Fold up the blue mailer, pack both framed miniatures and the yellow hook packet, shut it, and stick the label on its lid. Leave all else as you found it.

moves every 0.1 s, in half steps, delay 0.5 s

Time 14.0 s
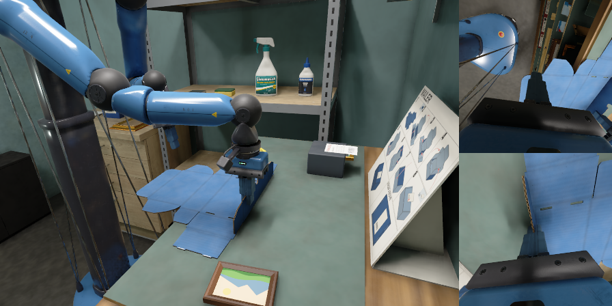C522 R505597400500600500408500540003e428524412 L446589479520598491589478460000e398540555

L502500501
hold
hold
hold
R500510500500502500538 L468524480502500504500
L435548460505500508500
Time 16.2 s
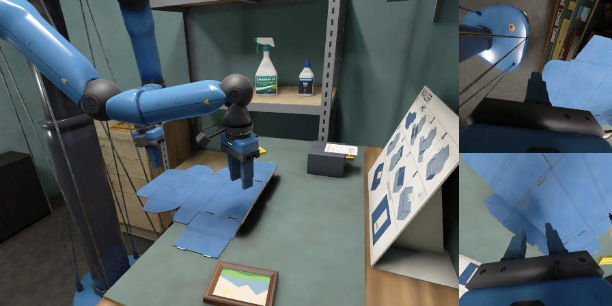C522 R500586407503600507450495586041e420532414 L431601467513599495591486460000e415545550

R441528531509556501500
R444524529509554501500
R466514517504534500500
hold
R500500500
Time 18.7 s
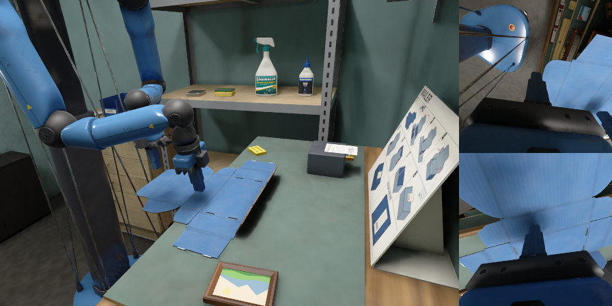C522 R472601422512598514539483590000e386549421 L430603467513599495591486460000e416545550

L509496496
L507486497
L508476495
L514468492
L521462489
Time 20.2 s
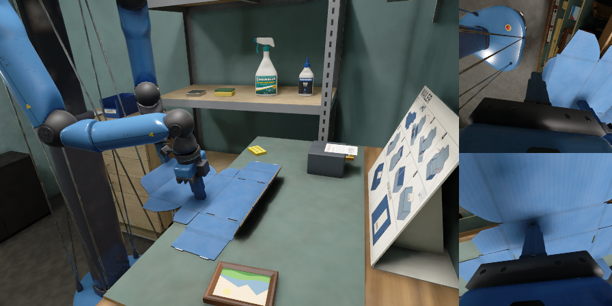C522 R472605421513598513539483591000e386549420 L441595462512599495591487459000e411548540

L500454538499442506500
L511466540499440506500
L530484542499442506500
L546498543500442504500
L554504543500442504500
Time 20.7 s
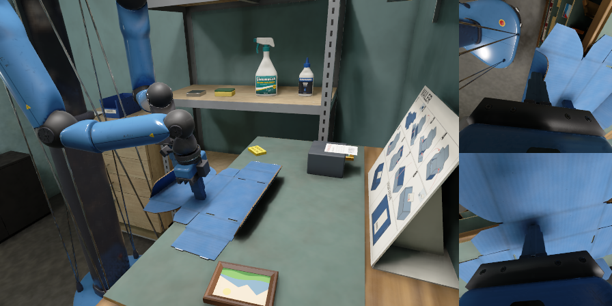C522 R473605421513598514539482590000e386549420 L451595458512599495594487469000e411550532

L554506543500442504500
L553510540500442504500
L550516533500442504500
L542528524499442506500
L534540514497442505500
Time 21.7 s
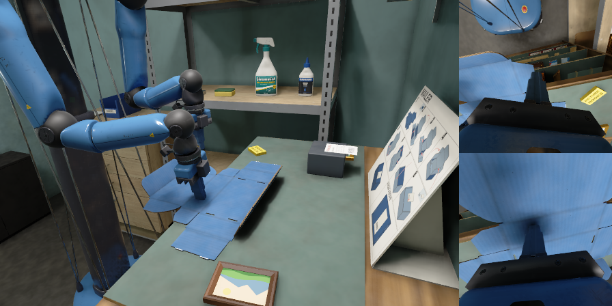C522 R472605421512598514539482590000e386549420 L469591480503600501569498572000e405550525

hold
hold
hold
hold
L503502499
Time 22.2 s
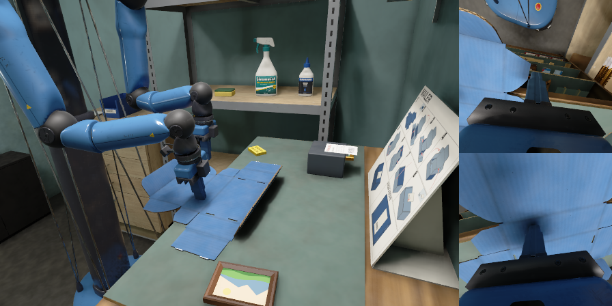C522 R472605421512598514539482590000e386549420 L473601480500600500540500592000e407551523

L504502498
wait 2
L512516496
L521532492
L519534493
L510526492
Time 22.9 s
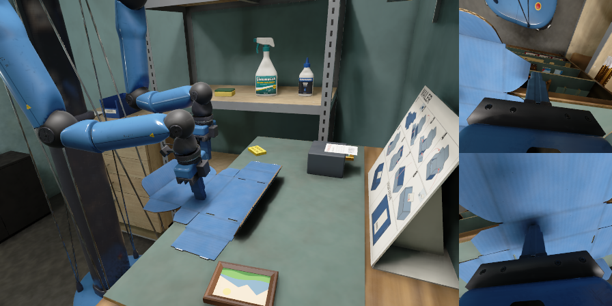C522 R472605421512598514539482590000e386549420 L473601479500600500540500592000e407551523

L501514487
L495504481
hold
L496498491
L497488489
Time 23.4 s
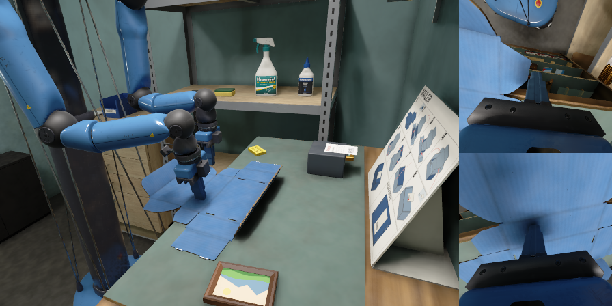C522 R472605421512598514539482590000e386549420 L476607478500600500540500591000e409551521

L497476486
L495466481
L492460474
L489462465
L486468458
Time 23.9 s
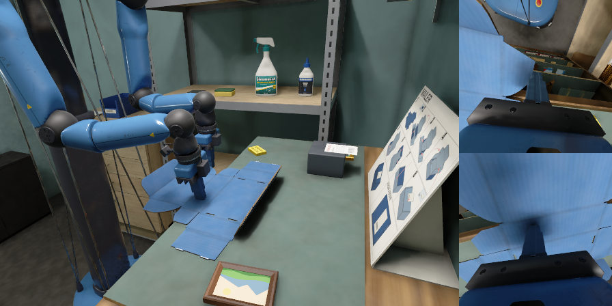C522 R472605421512598513539483591000e386549420 L475607476500600501540499591000e410551521

L485478453
L482490449
L481504451
L482510456
L491496476
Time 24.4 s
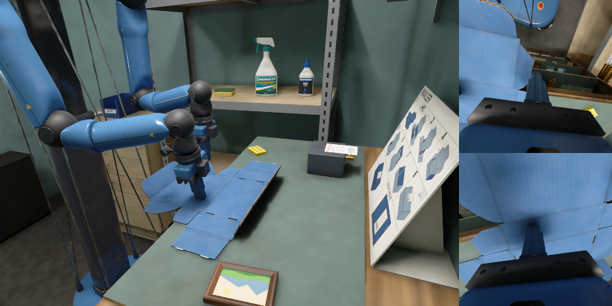C522 R472605421512598513539483591000e386549420 L472598471500600501541499591000e412551521

L500476496
L506466506
R494514499 L511470502497500501500
R487480487497502505500 L527488465492502502500
R474446474492502509500 L544510429486504503500
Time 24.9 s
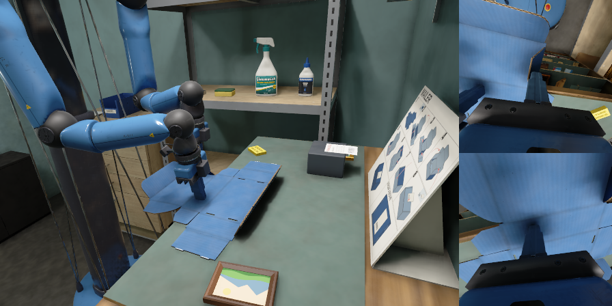C522 R472605421512598514539483591000e386549420 L467596460500600501541499591000e416552518

R450450459490502508500 L555534423482504503500
R421476449490504508500 L553550434482504503500
R407492445490504508500 L541556453486504500500
R406498447490502508500 L531552470488502500500
R407514456490502508500 L516546486
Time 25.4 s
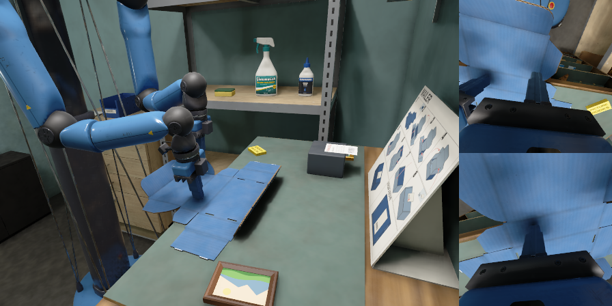C522 R470602420510599512540485591000e386549420 L471591455499600496541504591000e418552516

R413528470492502509500 L507538497
R447522486494502506500 L502522501498500499500
R484508495
hold
R507502497
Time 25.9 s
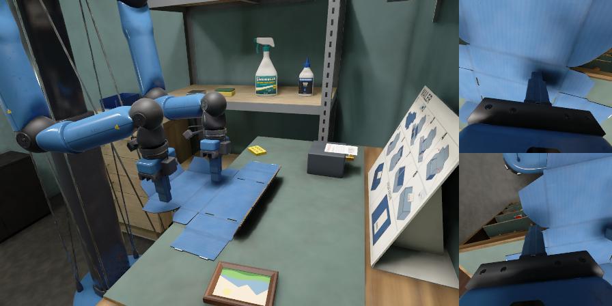C522 R449597406503600503543496590000e372551421 L483604441496599483544517588000e428551506

hold
hold
hold
hold
hold
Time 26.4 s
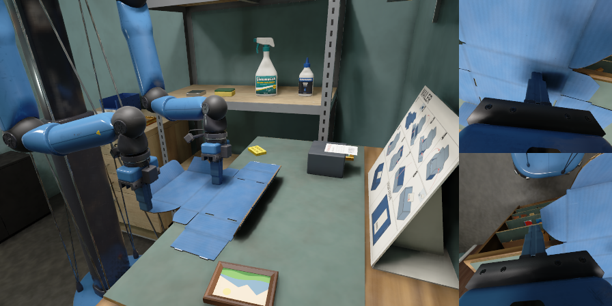C522 R439601403500600500544500590000e363552423 L483605441497598482544518588000e428551506

R507502497
hold
hold
R504502498
hold
hold
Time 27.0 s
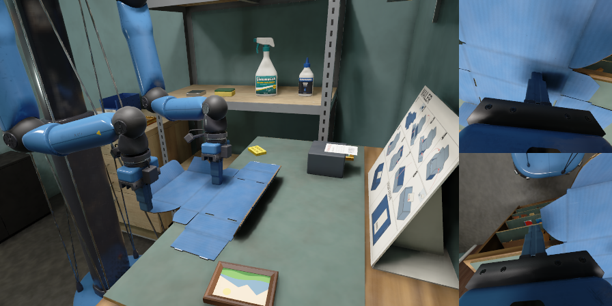C522 R439601403500600500544500590000e363552423 L483605441496598482544518588000e428551506

R503514499
R501530498
R501534498
R504526500
R507516507
R511506516
R510502514
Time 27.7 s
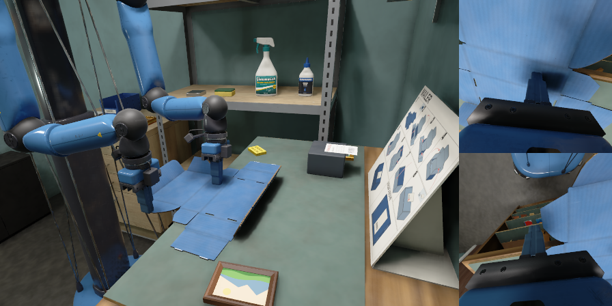C522 R439603403500600500544500590000e363552423 L483605441496598482544518588000e428551506

hold
R507492504
R507478507
R510468514
R514462518503500499500
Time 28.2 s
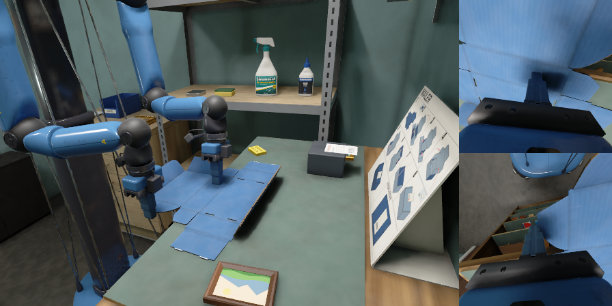C522 R440608405500600499544501590000e363552423 L483605441496598482544517588000e428551506

R518462528
R523464535
R529476541
R531488545
R528502546
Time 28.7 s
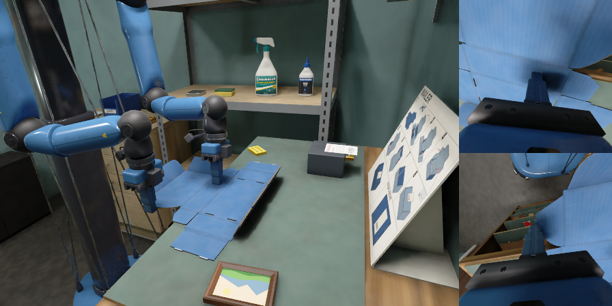C522 R441603406500600499544501590000e363552422 L483605441497598483544517588000e428551506

R525510544
R516498527502500501500
R505478503503500502540
R495468490502500504540
R488468485502500504540
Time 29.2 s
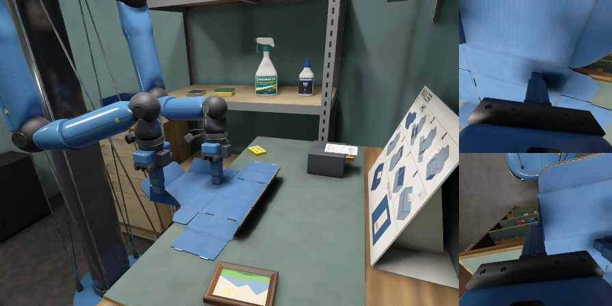C522 R446596417500600500544500590000e368552422 L483605441497598482544518588000e428551506

R480480483503498502540
R473496479502498501530
R480504483
hold
R501502498
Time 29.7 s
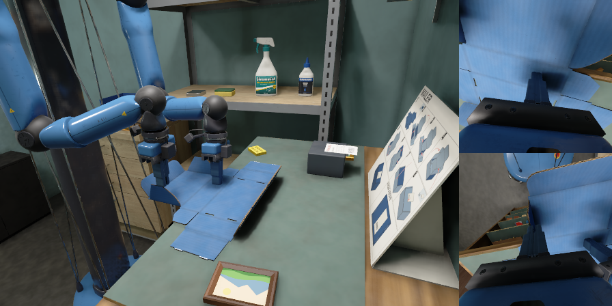C522 R447591420498600501544500590011e371551422 L483605441496598482544518588000e428551506

hold
hold
R504510498 L503496495499526494500
R504518498501500503500 L505474489498554492500
R503518499 L510464476497562489500
R500518500 L515472469497562489500
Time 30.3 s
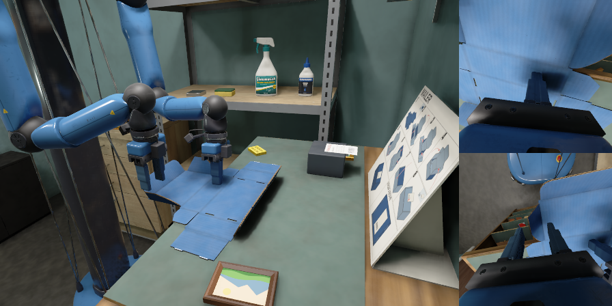C522 R442590417498600502543499590048e367552422 L483605441497598482544518588000e428551506

R497518501 L519488462498562492500
R497518501 L522498453498560492500
R500518500 L527504449496560491500
R503520499 L529506450496562491500
R503520499 L529506450496562491500
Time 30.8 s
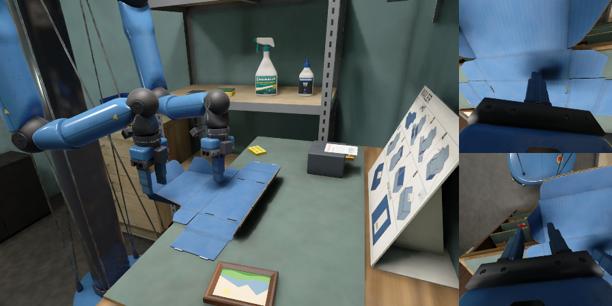C522 R443593416496600502543500590048e367552422 L485600437496598482574515565000e430550504

R500518500 L528506451496560491500
R497518501502500501500 L526504450497560489500
R500518500 L525504452497558489500
R500518500 L521512462498548492500
R501516503499500502460 L515520472499534494500
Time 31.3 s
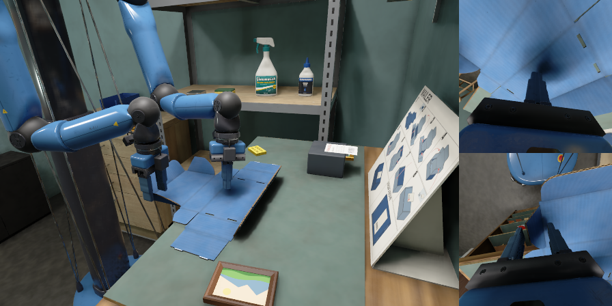C522 R442599416496600502543500590048e366552422 L492600424493598483599509512000e440546493

R505510508499500502460 L507526485499518497500
R507504511500500500460 L502528497
R505500515 L502520501
R508500514500500500460
R510502506500500500471
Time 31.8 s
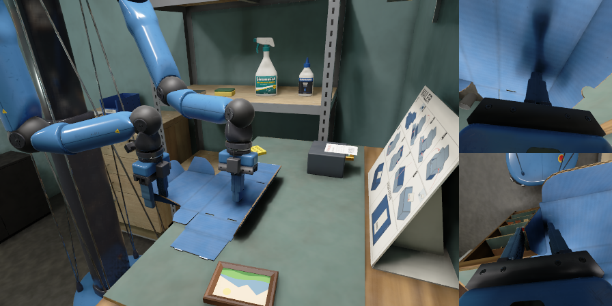C522 R442604416496600503543500590048e366552422 L499603411493599485592501461000e449539481

hold
hold
hold
hold
hold
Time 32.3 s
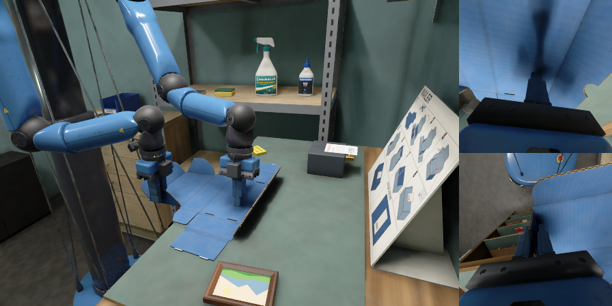C522 R443604420496600502543500590009e367552422 L499605410493599485590499456000e452537478

hold
R506520494488500478500
R507536493476500455500
R510542492473500445500 L499522502
R514538490473500445500
R519536488474500446500
R523532486474500446500
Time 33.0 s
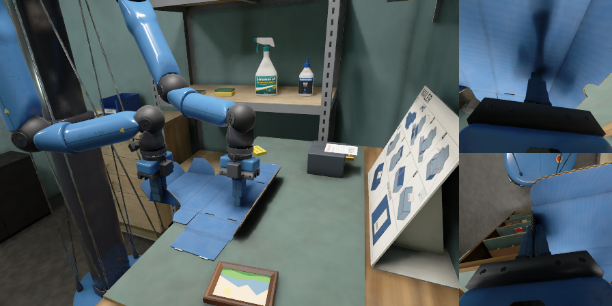C522 R443604420496600502543500590007e367552422 L499605410493599485590500456000e451537478

R525526487475500449500
R525520487477500453500
R524502491484500462500
R523478493489500472500
R523456493496500491500
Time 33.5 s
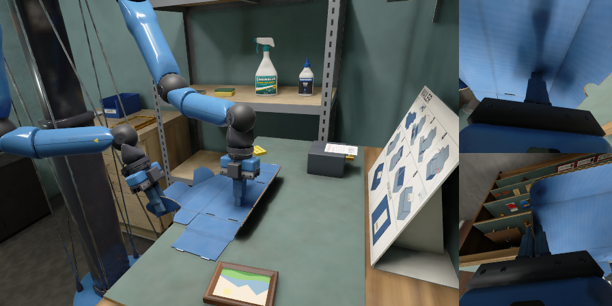C522 R445614419543588479544500590007e343549419 L500605410494599484590499456000e452537478

R521444492508500514500
R521440492516500531500
R529440492521500539500
R537444490523502543500
R542450486526502545500
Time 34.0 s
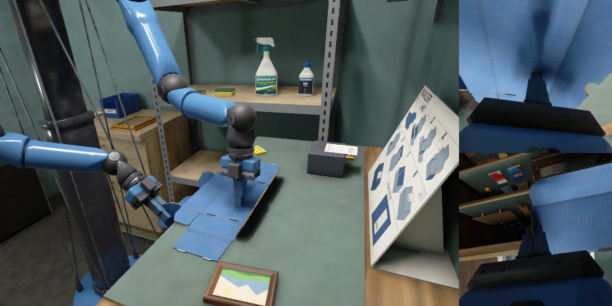C522 R450617416571561465544501590007e339548415 L500605410494599485590499456000e451537478

R548460483529500548500
R552470481528502550500 L494522506501500506500
R555482480529502551500
R556494478530502554500
R544498482523502543533
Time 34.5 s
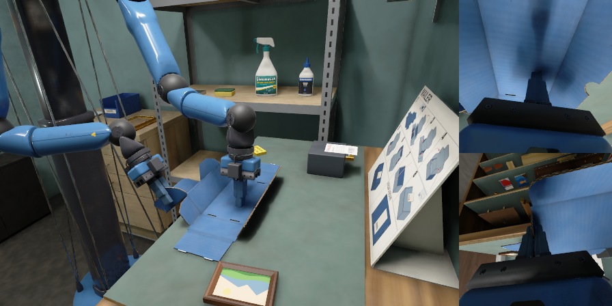C522 R453602414550583474544502590007e346550420 L500605409495599484590498456000e451537478

R521500492512502519500
hold
hold
hold
hold
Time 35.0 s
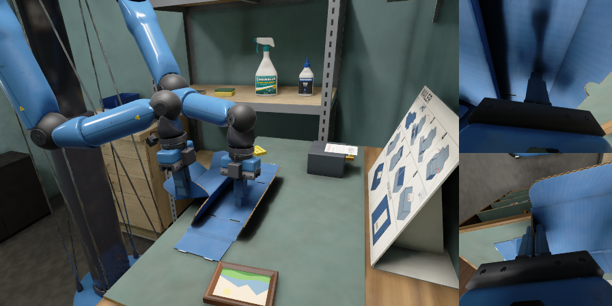C522 R466594409504600497543501590007e386549420 L500605410494599484590498456000e452537478

R502500501
R494492506
R488488509499500497500
R483490508
R481492507499500497500
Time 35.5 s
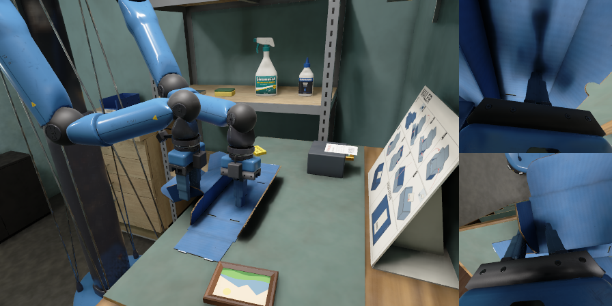C522 R468594408495600502543501590040e393547418 L500605410494599484590498456000e452537478

R482492510499500497500
R489488503497500493500
R505482489494500487500
R518478478492500483500
R523478474491500480500
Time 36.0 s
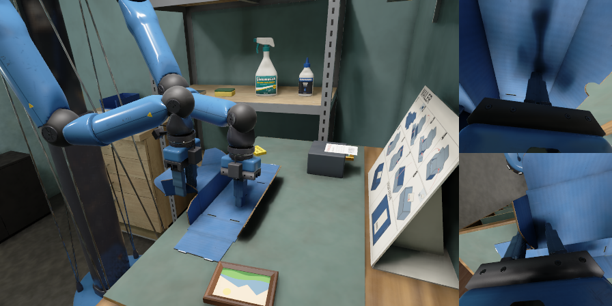C522 R465591409497600501543500590040e389548419 L500605410494598484590498456000e452537478

R525482475489500479500
R526484476489500479500
R522486483492500486500
R512494491497500493500
hold
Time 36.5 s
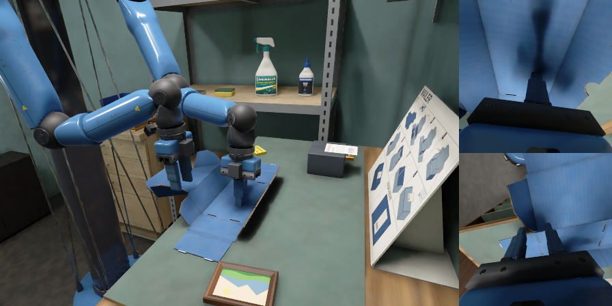C522 R464587408507600497543500590040e384549420 L500605410494598484590499456000e452537478

hold
hold
hold
hold
hold
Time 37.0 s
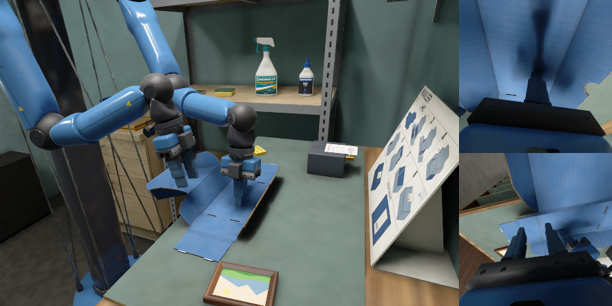C522 R469582404522597490543500590040e381550420 L500605410494598484590499456000e452537478

R502502501
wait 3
R494498487493472500460 L497494520501498503500
R484494476486446500500 L503474537501496503500
R480492476482438498500 L516474554
R477492481482436498500 L520492571500496500500
R476496485482436498500 L516510562
R479504489484436499500 L511520540
